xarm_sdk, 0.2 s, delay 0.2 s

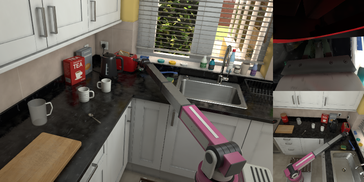R 699 -1038 31, 48 -63 -61, -9 -73 68, 24. Camera 200 1023 822, 21 -87 -45, -96 -27 6
arm.set_servo_cartesian([698.5, -1038.4, 31.5, 131.9, -23.7, 17.5])
arm.set_gripper_position(213)

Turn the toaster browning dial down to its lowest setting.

arm.set_servo_cartesian([700.1, -1036.4, 30.2, 117.1, -16.6, 23.0])
arm.set_gripper_position(170)
